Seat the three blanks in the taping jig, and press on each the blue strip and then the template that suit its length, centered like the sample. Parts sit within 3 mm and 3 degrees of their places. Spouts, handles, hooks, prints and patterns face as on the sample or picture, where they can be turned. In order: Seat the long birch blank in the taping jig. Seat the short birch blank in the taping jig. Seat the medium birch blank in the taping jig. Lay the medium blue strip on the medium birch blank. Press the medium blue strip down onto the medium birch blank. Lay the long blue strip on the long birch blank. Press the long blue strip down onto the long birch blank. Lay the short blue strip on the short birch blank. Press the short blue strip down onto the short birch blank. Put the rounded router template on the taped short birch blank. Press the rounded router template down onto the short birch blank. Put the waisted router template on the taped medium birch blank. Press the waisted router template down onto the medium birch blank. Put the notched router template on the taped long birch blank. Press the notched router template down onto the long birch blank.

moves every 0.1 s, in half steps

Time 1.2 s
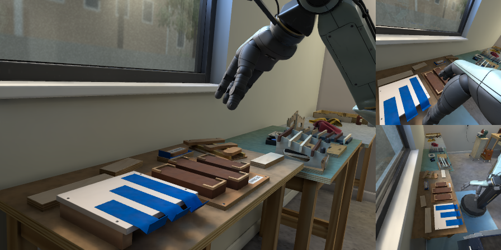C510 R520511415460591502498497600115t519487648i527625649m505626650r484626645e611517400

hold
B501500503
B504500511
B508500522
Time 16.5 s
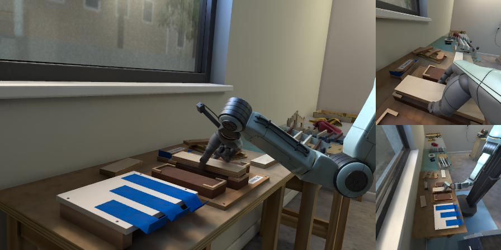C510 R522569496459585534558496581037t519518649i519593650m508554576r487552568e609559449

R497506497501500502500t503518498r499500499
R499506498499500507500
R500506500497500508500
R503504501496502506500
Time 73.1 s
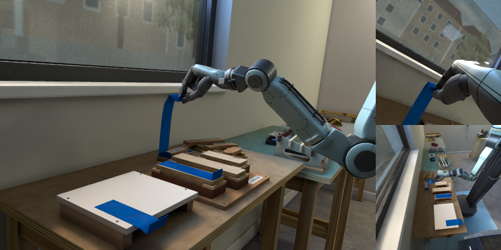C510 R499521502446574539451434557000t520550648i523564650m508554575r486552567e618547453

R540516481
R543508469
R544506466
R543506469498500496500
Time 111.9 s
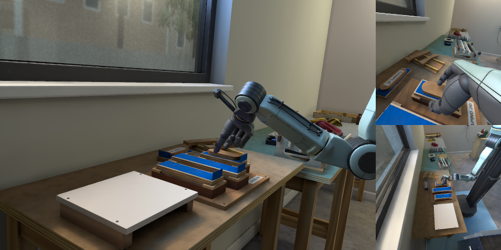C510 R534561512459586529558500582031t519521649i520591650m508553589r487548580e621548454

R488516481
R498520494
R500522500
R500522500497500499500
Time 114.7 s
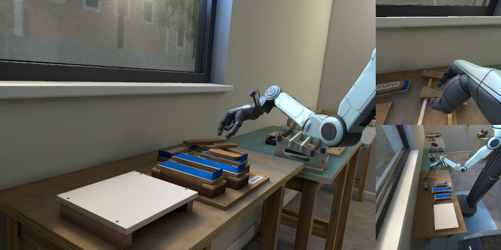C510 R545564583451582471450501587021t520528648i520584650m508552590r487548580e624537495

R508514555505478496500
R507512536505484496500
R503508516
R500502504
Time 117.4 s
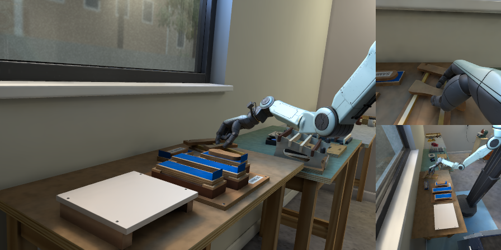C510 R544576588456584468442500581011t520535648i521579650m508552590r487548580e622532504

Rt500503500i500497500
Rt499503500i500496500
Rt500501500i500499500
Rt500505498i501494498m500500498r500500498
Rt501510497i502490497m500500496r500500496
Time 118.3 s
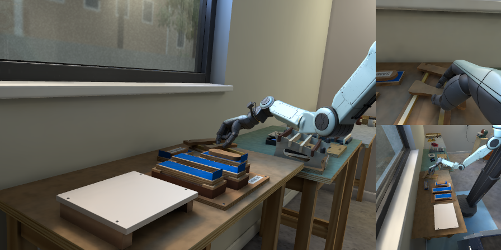C510 R544576588456584468442500581008t520538648i521576650m508553584r487549574e622532504

Ri501489497m500500496r500501497
R500496500
R498480496m500500496r500501497
R497464488500502500500
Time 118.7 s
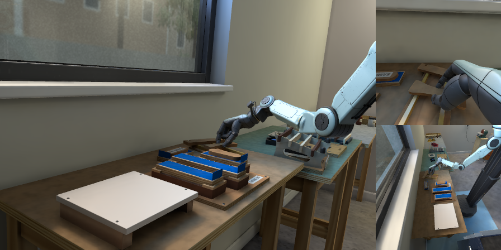C510 R544575588456584468442500581008t520538648i521576650m508553580r487550571e622532504

R490462467500510500500i502489497m500500497r500501497
R483466444500516500500m500501497
R477468427500520500500
R472470414500526500500r500501499
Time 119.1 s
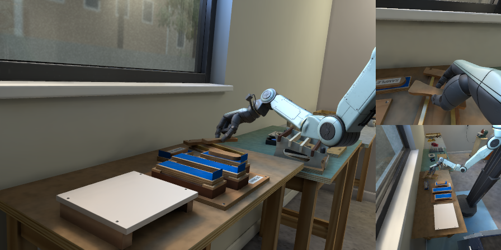C510 R541567578453584474451500587008t520538648i521576650m508554576r487551568e622538492

R469476402500528500500
R467478397498530501500
R466480395498530501500
R465482393500530500500
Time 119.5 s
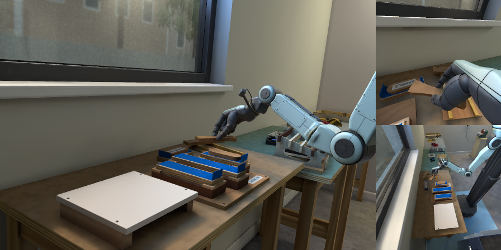C510 R534561556448584485473500596008t520538648i521576650m508554576r486551568e625546473

R465484393500530500500
R465488398498530501500
R466490401498530501500
R466492406497528499500
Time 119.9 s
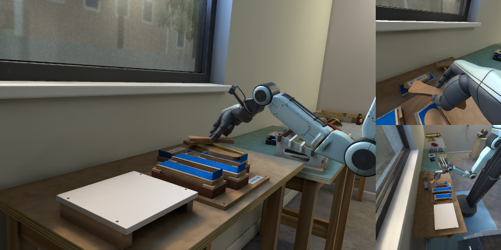C510 R527558534445584499497499600008t520538648i521576650m508554576r486551568e627548460

R469494407497526499500
R467496408498526501500
R466498406500528500500
R465500402499528498500
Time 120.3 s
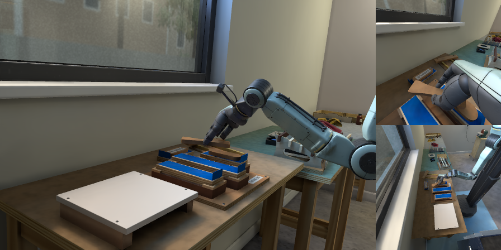C510 R520556514446583511518499598008t520538648i521576650m508554576r486551568e624548455

R462502397497530497500
R461504393497530499500t502511497
R461510393497530499500
R461516395497530497500
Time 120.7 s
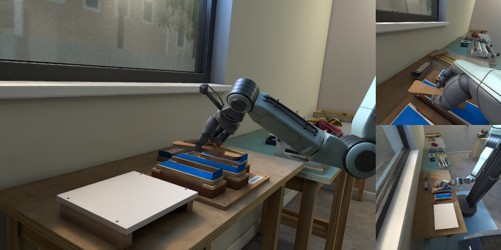C510 R513557492449583523541500591008t520538648i521576650m508554576r486551568e612545449

R464524400497530497500
R468530416499524498500
R478530444499516498500
R489524470497508497500
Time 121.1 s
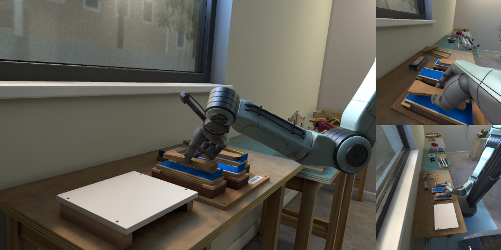C510 R506563474454583532557499582008t520538648i521576650m508554576r486551568e600541442

R497512488
R500504500497500499500
hold
hold
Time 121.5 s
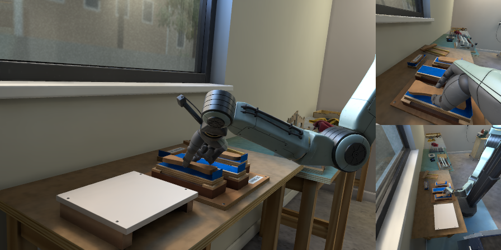C510 R506564473455584532558500581008t520538648i521576650m508554576r486551568e599540442

R499500498
hold
hold
hold
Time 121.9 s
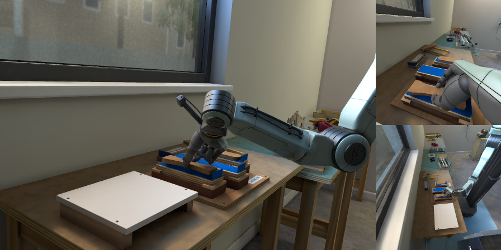C510 R506564473456584532558500582008t520538648i521576650m508554576r486551568e599540442

R500504500500502500500
R499508498497502499500
R499510498497502499500
R500508500
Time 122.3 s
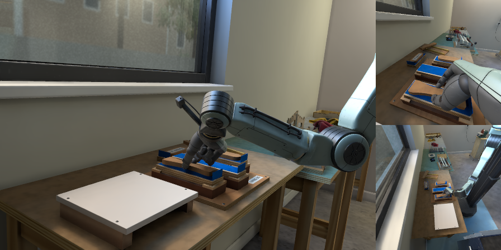C510 R506566473456584531559501581008t520538648i521576650m508554576r486551568e598540442

R500506500
R500504500
hold
R500502500
hold
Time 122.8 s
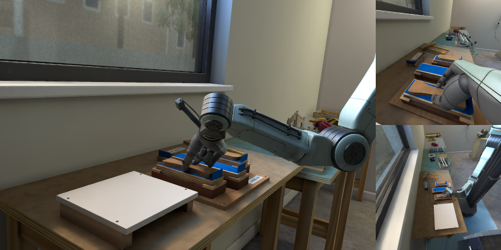C510 R506567473456584531559501581008t520538648i521576650m508554576r486551568e598540442

hold
R500502500t501505499i500495499
Rt499500500i500499500
Rt500499500i500501500
Rt500499500
Rt500499500i500501500
Rt500499500i500501500
Rt500498500i500502500
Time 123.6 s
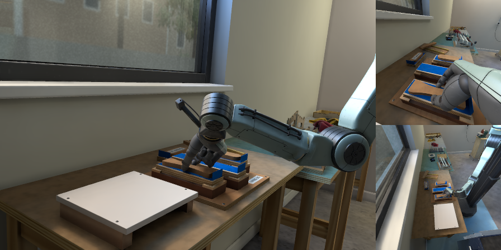C510 R506567473456584531559501581011t521536648i521579650m508554576r486551568e598540442

hold
Rt499498500
Rt499498500
Ri499501500
Rt499498500
hold
R500492500i500502500
R500476500
R498468496t500499500i500501500m500499504r500499503
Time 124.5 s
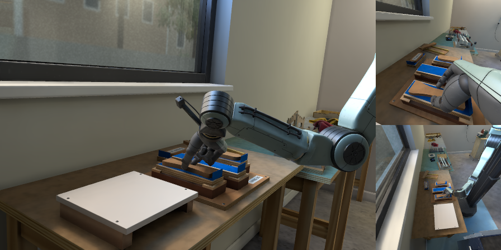C510 R506565473456584531559501581014t520534648i521581650m508554576r486551568e598540442

R494476492503498501500t500498501m500498508r500498507
R487488486m500498509r500497508
R483500481500498500500m500498505r500498508
R486508482m500499504r500499505
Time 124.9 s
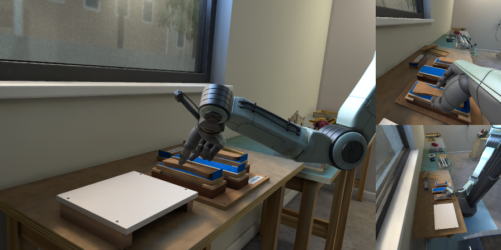C510 R504561470456584531558500581015t520532649i521581650m508551585r487548576e596538440

R491516489m500500503r500500504
R496520495
R500522500m500501502
R502524499i499500501m500501502
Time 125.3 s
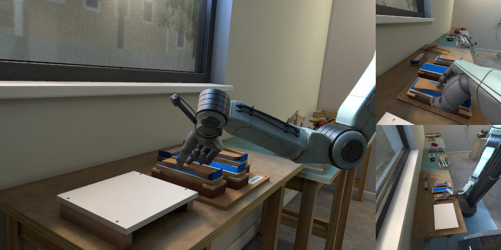C510 R503564468455583532558500581015t520532649i522580649m508551587r487548580e595538440

Ri498501501
Rm500501502
Ri497503501m500501501
hold
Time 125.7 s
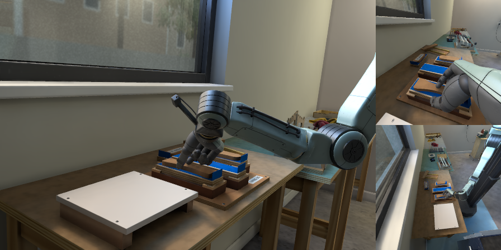C510 R503564468455583533558499581015t520532649i522579649m508552589r487548580e595538439

R498514501i497503501
R498496501i496504501
R502482521498496501500t500496500i496508501
R511474556500488504500t500493500i497511500
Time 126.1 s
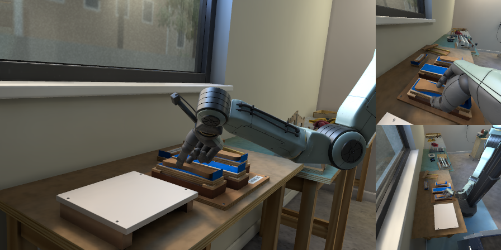C510 R502562470455583532557499582018t520531649i520583651m508553590r487548580e596538440

R522476586501480506500t500490500i499509499
R526486602503476507500t500490500i500508499
R527494608505474507500
R524498607505474507500i501502500
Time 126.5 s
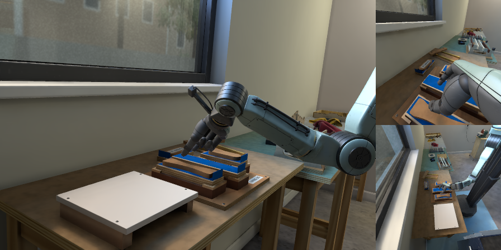C510 R507559490447581524542501591034t520520649i519594650m508553590r487548580e608544449

R521500606503474507500
R522500608503474507500
R525500609503476507500
R525500609502476506500
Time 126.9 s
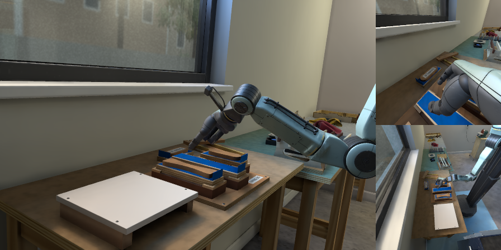C510 R511558513439578514523501597035t520519649i520594650m508553590r487548580e620547455

R523502610502474504500
R520504609502474504500
R520504609502476504500
R521504611503476501500
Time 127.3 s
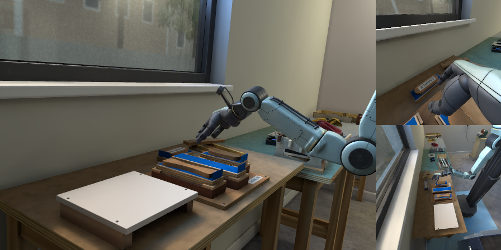C510 R516559536436577501503501600035t520519649i520594650m508553590r487548580e623547462

R521506611502476499500
R521506611501476497500
R521506611501474497500
R519506611501474497500
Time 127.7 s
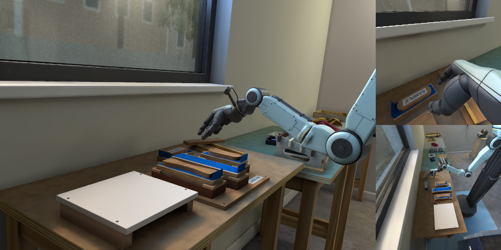C510 R521560560438578489483500599035t520519649i520594650m508553590r487548580e619544475

R519506610502476495500
R519506610502476495500
R518508603502476495500
R518508592502478495500
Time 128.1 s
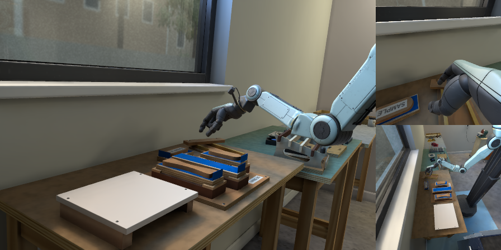C510 R525562583444580479465500594035t520519649i520594650m508553590r487548580e615535495

R514508583504480494500
R512508573504484494500
R510508565502486495500
R510510559502486495500
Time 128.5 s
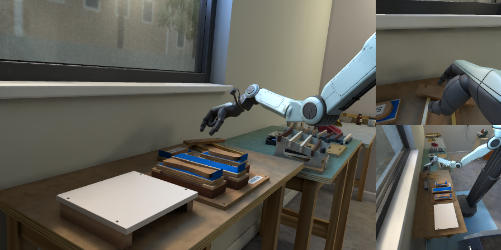C510 R528564599450582472452500588035t520519649i520594650m508553590r487548580e612522513

R509510551503488497500
R507510543503492497500
R505506528503496497500
R500502511502498499500
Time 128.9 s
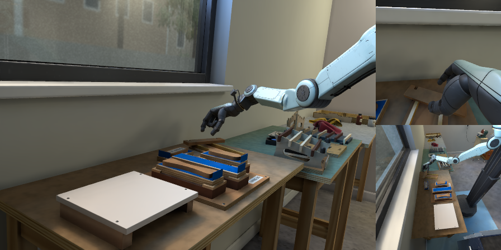C510 R530566608454584470446500584035t520519649i520594650m508553590r487548580e610510524

hold
hold
hold
R496514495
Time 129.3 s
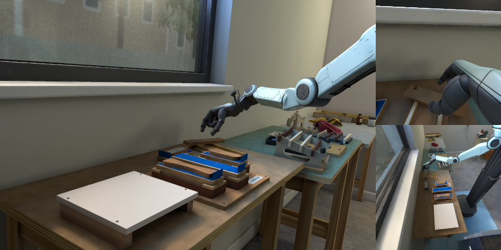C510 R530566608454584470446500584035t520519649i520594650m508553590r487548580e610510524

R491528493
R490534491
R491530493
R496528495
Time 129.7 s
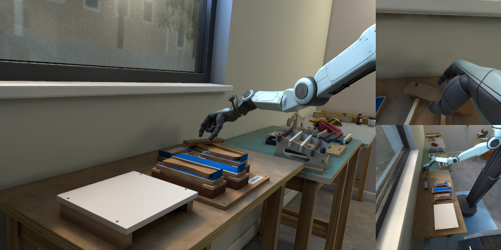C510 R528573607454584470446500584035t520519649i520594650m508553590r487548580e609509524

R500524500
R501514502
R500504500
hold
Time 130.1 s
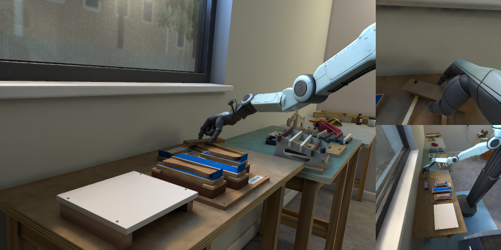C510 R528576607454584470446500584035t520519649i520594650m508553590r487548580e608507525

Rt500503500i500498500
Rt500506500i500495500
hold
Rt500505500i500495500
